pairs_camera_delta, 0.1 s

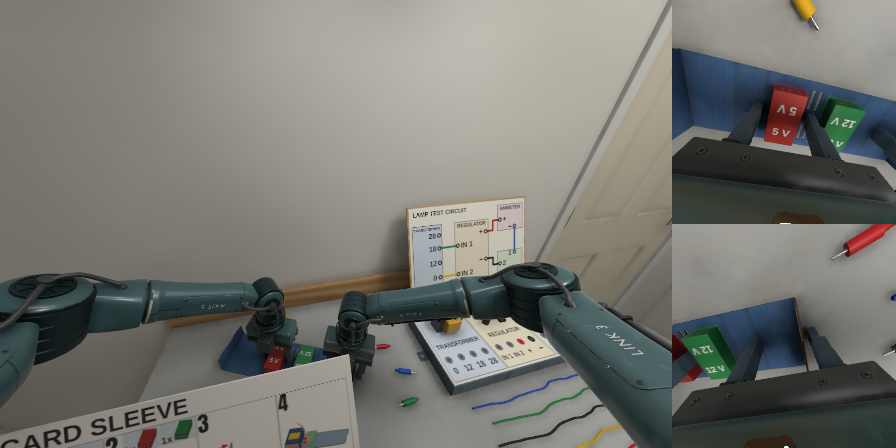R 22 359 554, -8 88 47, 98 16 -13, 63. L -153 340 582, -1 89 46, 98 9 -17, 60. Base. Camera 592, 0 -88 -47

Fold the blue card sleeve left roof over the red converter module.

R: position x=+0 y=+0 z=+0 | L: position x=-9 y=-27 z=-12 rotation rx=+0.1 ry=+0.1 rz=-0.3 grip=+3 | base forward=+0 left=+0 turn_left=+0.0
